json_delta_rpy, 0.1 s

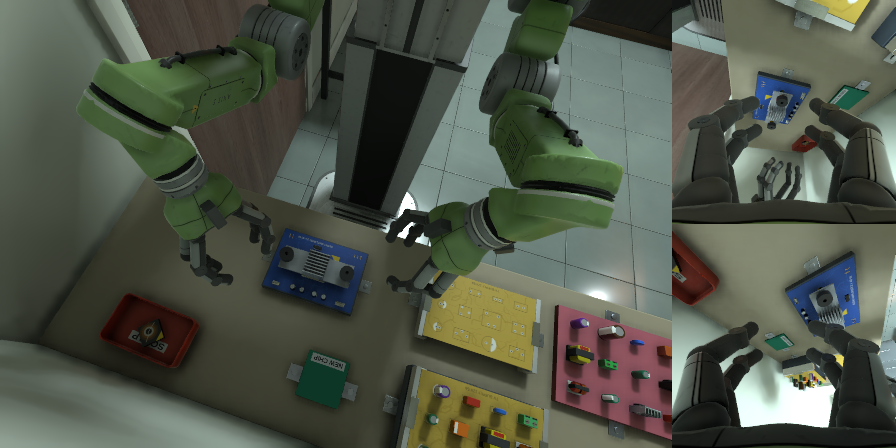R 492 -145 150, 21 37 -91, -87 50 0, 55, tips 18 -36 147, 18 35 147, -18 35 147, -18 -35 146. L 420 96 151, 11 -41 -90, 97 26 0, 55, tips 18 35 146, 18 -35 147, -18 -35 146, -18 35 146. Base. Camera 625 22 658, -41 -8 -91, -30 95 5

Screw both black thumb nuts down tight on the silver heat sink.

{"done": true}
